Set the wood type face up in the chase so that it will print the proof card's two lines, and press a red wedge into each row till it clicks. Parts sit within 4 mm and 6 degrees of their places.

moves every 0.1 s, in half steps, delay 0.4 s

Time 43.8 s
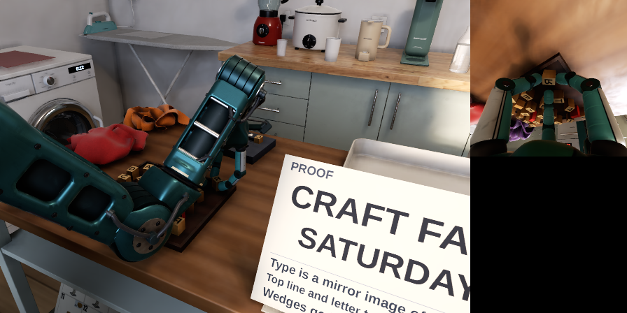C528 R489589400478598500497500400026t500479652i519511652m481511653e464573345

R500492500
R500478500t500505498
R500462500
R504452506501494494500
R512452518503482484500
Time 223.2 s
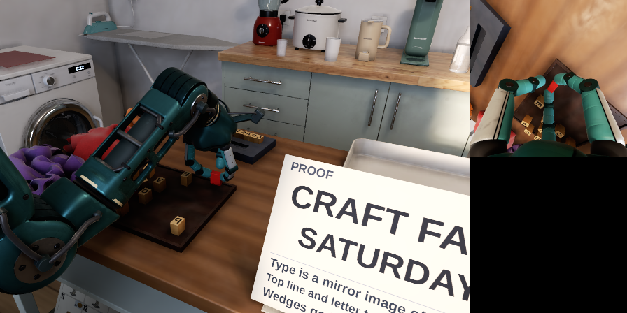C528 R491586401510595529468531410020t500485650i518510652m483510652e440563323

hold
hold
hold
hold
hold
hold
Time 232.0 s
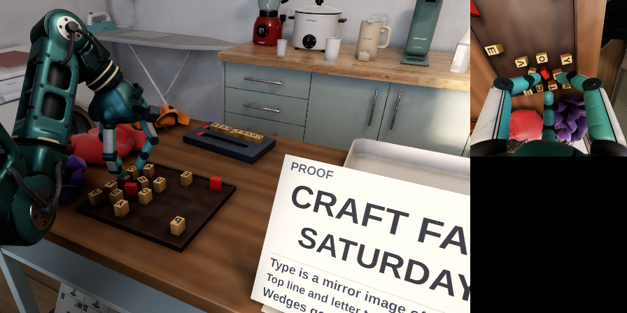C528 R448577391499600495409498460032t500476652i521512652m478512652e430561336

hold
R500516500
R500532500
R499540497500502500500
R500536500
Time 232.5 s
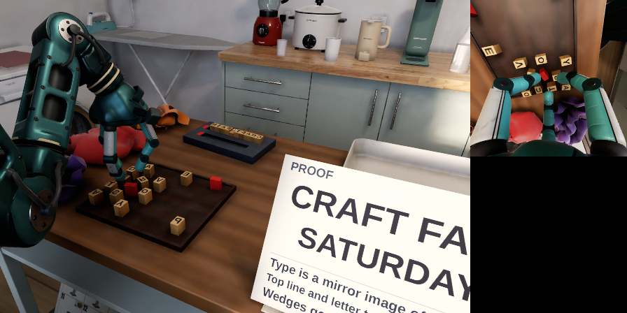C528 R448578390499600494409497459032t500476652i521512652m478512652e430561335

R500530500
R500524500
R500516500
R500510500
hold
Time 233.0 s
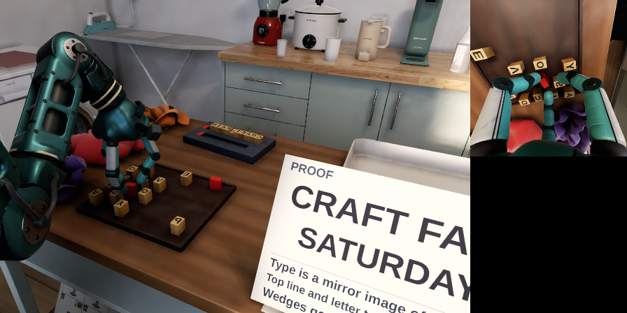C528 R448585390499600495408497460032t500476652i521512652m478512652e429562331

R500502500
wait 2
Rt500505500i496498500m504498500
hold
Rt500505500i496498500m504498500
Rt500501500i496498500m501499500
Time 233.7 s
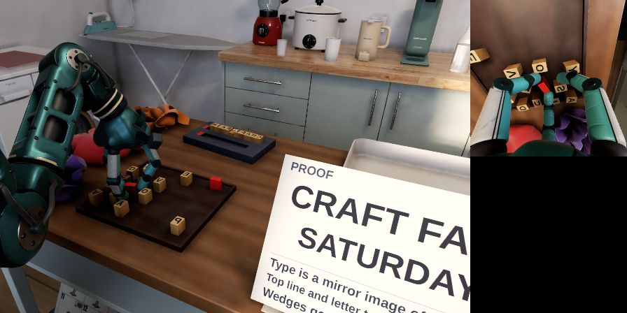C528 R448589390499600495408497460032t500476652i521512652m478512652e429563329

Rt500503498i497498498m504498498
Rt500505498i495497498m506496497
R500498500i497498498
R500492500i497498499m506496498
R500478500t500505498
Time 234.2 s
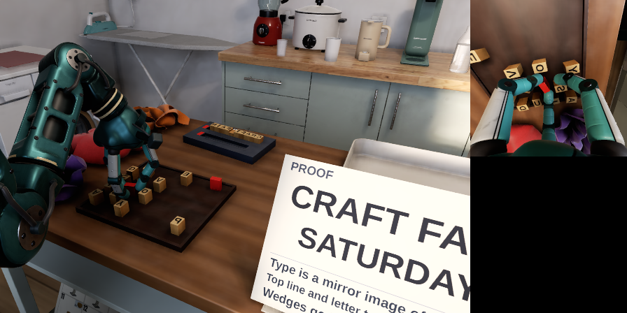C528 R448588390499600495408497460024t500480653i516509652m481511653e429563329

R500460500
R510448511500496500500
R528446535500488500500
R551460562500478500500
R572484585500470500500
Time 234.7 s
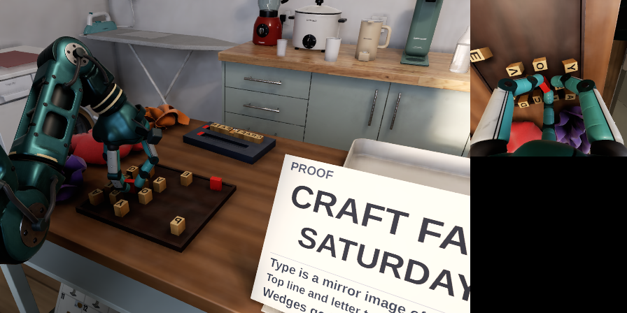C528 R448585390499600495408497460019t500481652i512507650m482510652e429563330

R571512580500470500500
R553540559500476500500
R527554532500486500500
R510554511503494499500
R502544501
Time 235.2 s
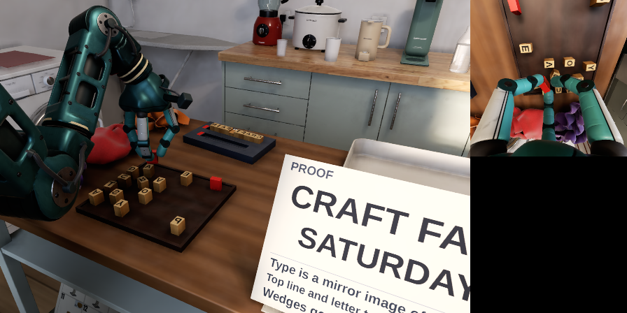C528 R460576404500600495416497445019t500481652i511507650m482510652e434558344

R498526499
R500512500
R500506500
hold
hold
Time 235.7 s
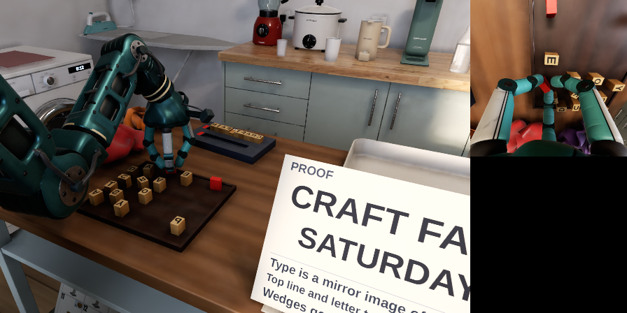C528 R465587410500600494422497438019t500481652i511507650m482510652e437557345

hold
Rt500502499m503498499
Rt500499500m501500500
R501500498i501501500m499500500
Rt500499500i502501500m498501500
R501498498t500498500i503502500m498501500
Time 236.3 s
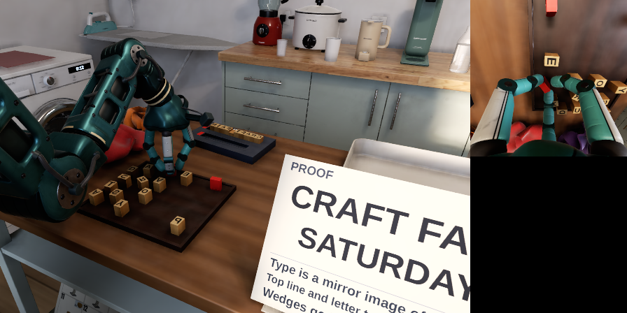C528 R465588410501600495422497438019t500481652i511507650m482510652e437557344

Rt500497500m498501500
R500492500i504502501
R500484500i505503502
R500468500501504503500t500499500i505503502
R500456500504512506500
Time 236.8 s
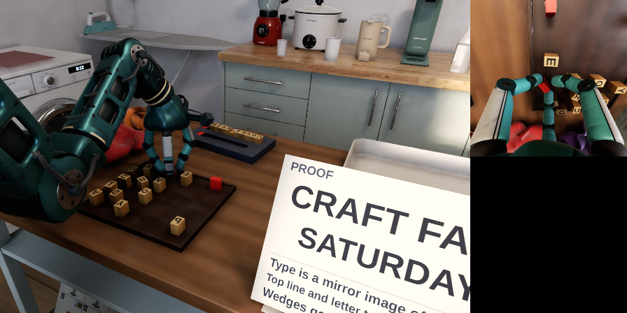C528 R465588410501600495422497438023t500479652i513508650m480512653e437557343

R501460498515538515500i503502501
R501474498528564526500
R500484496538580528500
R498488495544586524500
R497492492545582518500
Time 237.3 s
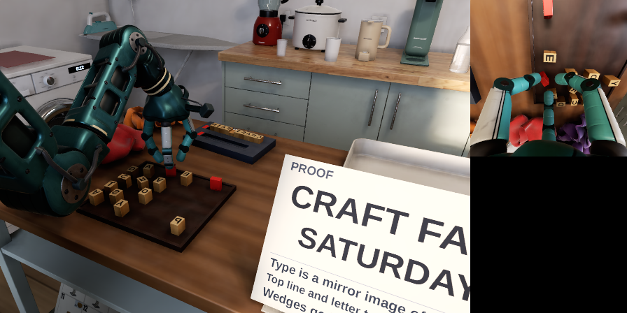C528 R465582410498600496419497441030t500476652i519511652m479512653e438556346

R496496494542572510500
R495500496531554503500
R496502498522538501500
R498506499511520500500
R497508501
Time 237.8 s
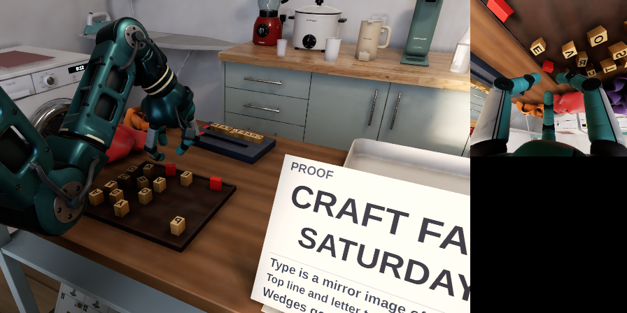C528 R464577410489592536401487502032t500476652i521512652m479512653e438560338

R499508502
R500504500500500500500
hold
hold
R500502500
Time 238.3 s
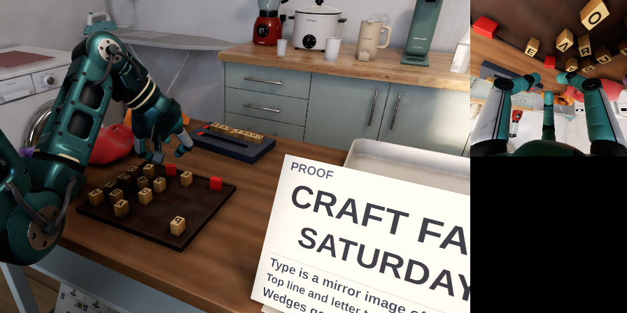C528 R464577410501584554406483529032t500476652i521512652m479512653e434562330

hold
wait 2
R501514513
R501528527
R500534524
R500530515
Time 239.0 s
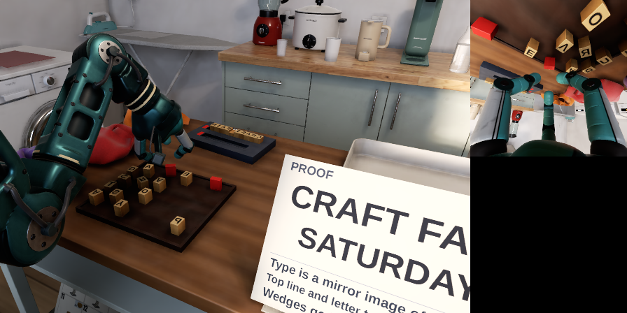C528 R464578410501584554406483529032t500476652i521512652m479512653e434562330

R500526504
R500520500
R501516498
R500510500
R500506500
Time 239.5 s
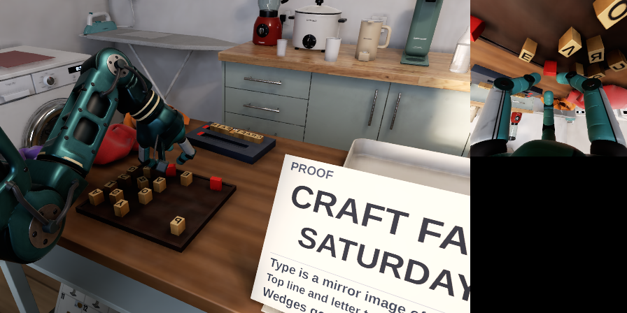C528 R464585414501584554406483529032t500476652i521512652m479512653e434562331

hold
hold
hold
Rt500505500i496498500m505497500
hold
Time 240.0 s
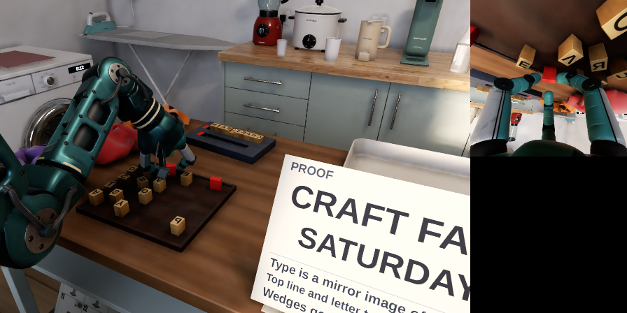C528 R464588414501584554406483529032t500476652i521512652m479512653e433563330

Rt500505500i496498500m505497500
Rt500501499i498499499m502499499
Rt500504498i494497497m505497497
Rt500505498i493496497m505497497
R500498500m505497498
R500492500
R500478500
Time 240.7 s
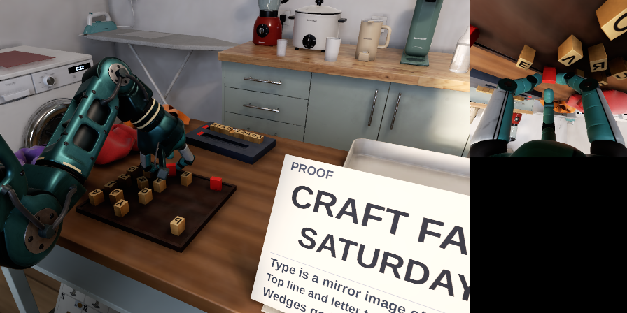C528 R464588414501584554406483529024t500480653i519511653m484509653e433563329

R500460500
R503442512500494500500
R509430535501486498500
R517424560500476496500
R521420584501466494500
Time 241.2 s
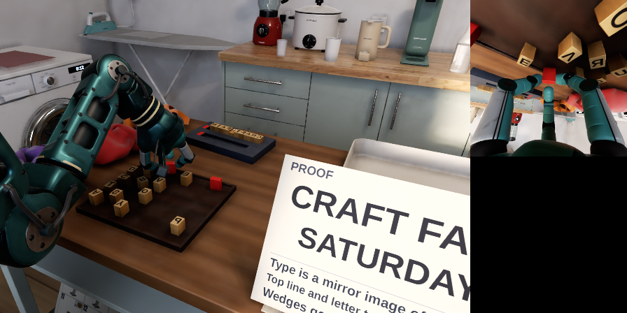C528 R464585414501584554406483529018t500480652i518510652m490506650e433562330

R526416597503462493500
R527416600503460493500
R527416600503458493500
R527416600505458494500
R527418600507458494500
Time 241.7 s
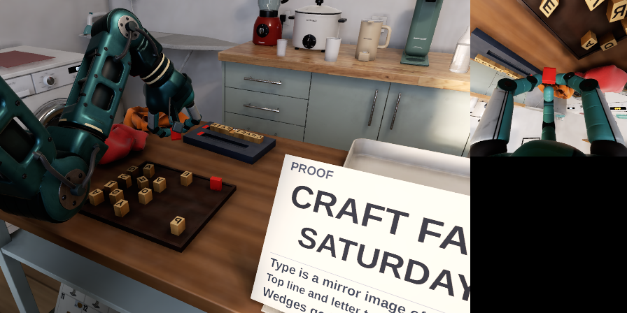C528 R467567426494584554402485513018t500480652i518510652m490506650e439556346

R527420600507458494500
R525424595507462494500
R523434585509466495500
R518450567508472497500
R513466550505480498500
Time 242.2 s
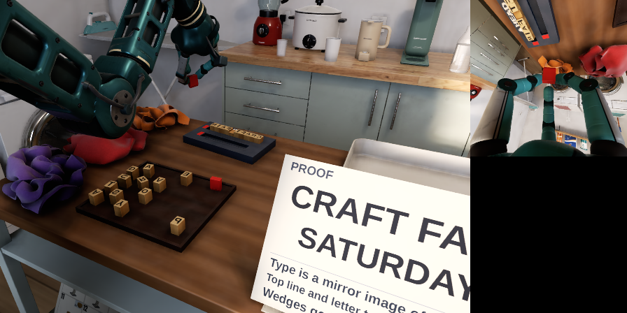C528 R474545452479583551404491475018t500480652i518510652m490506650e451536369

R508482530503490499500
R503496512503496499500
R501502503
hold
hold
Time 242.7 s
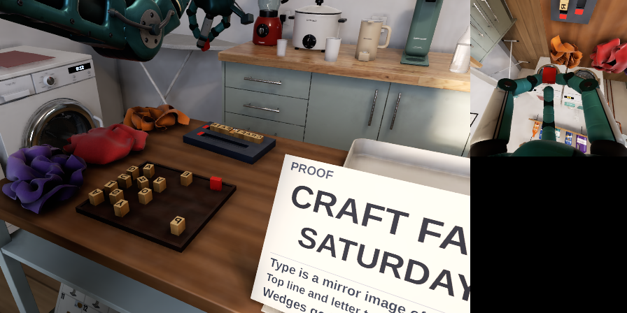C528 R478530471468582547414496449018t500480652i518510652m490506650e459512382

hold
hold
R499502502
hold
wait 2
R500504500
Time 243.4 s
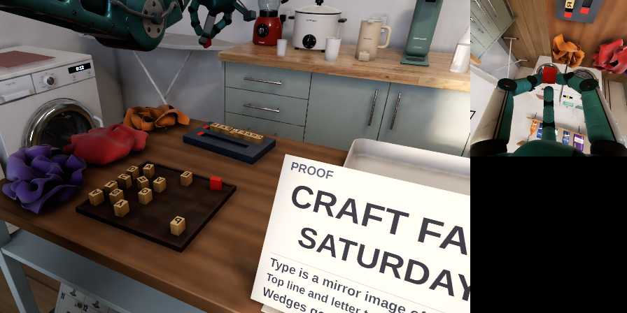C528 R479529474467582547416497446018t500480652i518510652m490506650e460510382

R500510500e500510500
R501522498e500522500
R500532500e500534500
R500542500e500542500
R500552500e498548499
R500556500e499550497
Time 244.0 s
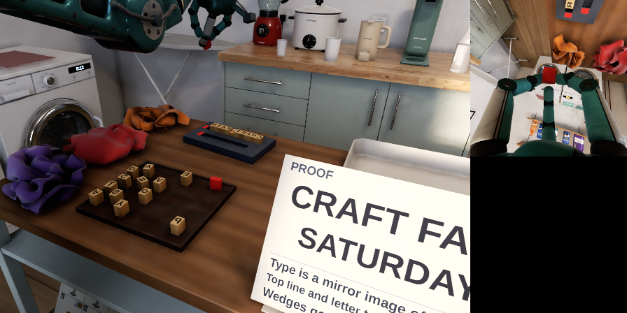C528 R479530474467582547416497446018t500480652i518510652m490506650e460511382

R500552500e499548497
R500544500e500544500
R500544500e500544500
R500544500e500544500
R500544500e500544500
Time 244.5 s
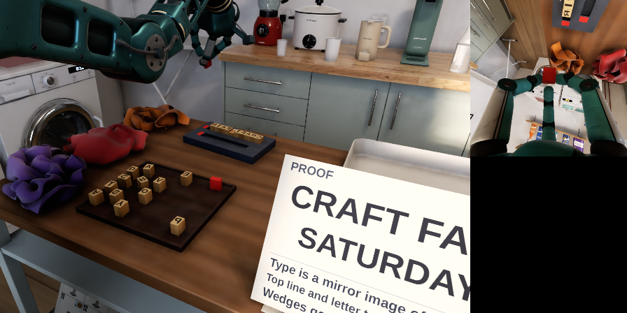C528 R479543474467582547416497446018t500480652i518510652m490506650e460522382

R500542500e500544500
R500544500e500544500
R500544500e500544500
R500544500e500544500
R500546500e500546500
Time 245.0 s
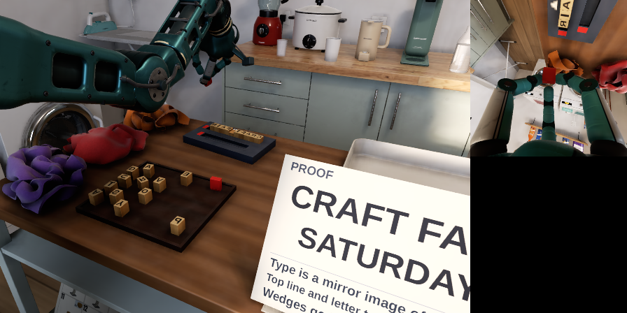C528 R479555474467582547416497446018t500480652i518510652m490506650e460534382

R500546500e500546500
R500544500e500546500
R500544500e500546500
R500546500e500546500
R500542500e500544500
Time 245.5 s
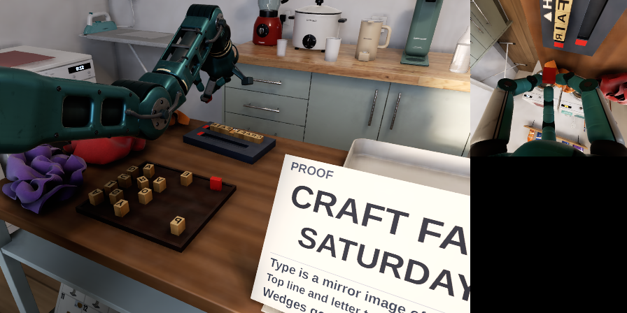C528 R479567474467582547416497446018t500480652i518510652m490506650e460546382

R500532500e501536503
R500520500e501522503
hold
hold
hold
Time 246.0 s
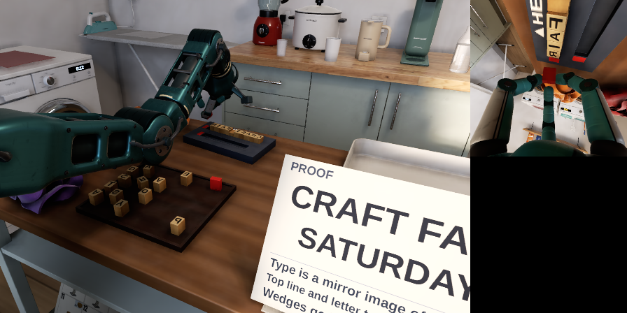C528 R479578474467582547416497446018t500480652i518510652m490506650e460558382

hold
hold
R501516498500500496500
R502530496501500494500
R502526496
R506512496501500498500
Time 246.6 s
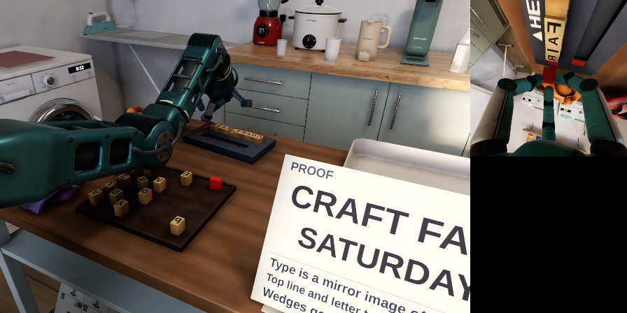C528 R479579474467582547416497446018t500480652i518510652m490506650e460560382

R508504497
R506504496
R501504498
R498506499
R497506497
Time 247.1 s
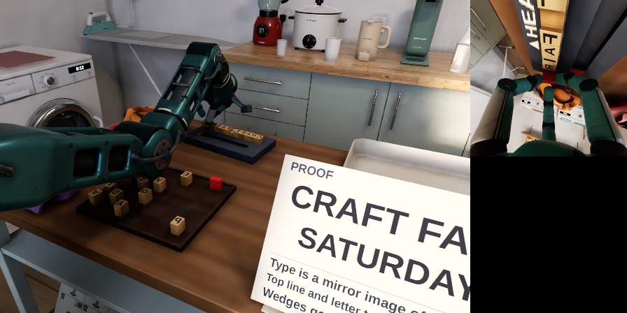C528 R480584473470583548416500446018t500480652i518510652m490506650e459564381

R496504494
R496502494
R497502497497500501500
R501504503489500506500
R504506506482500512500
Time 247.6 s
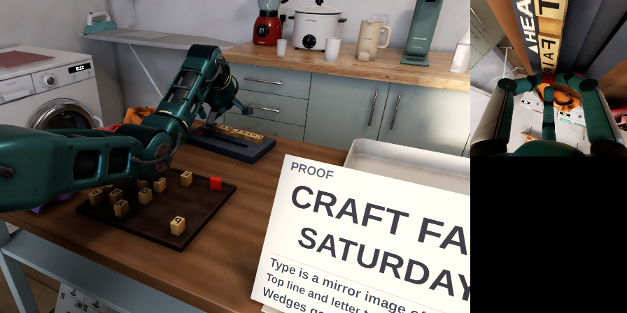C528 R480585473470583548416500446018t500480652i518510652m490506650e459565381

R507508508479500513500
R506510507482500512500
R503508503488500508500
R501504503494500504500
hold
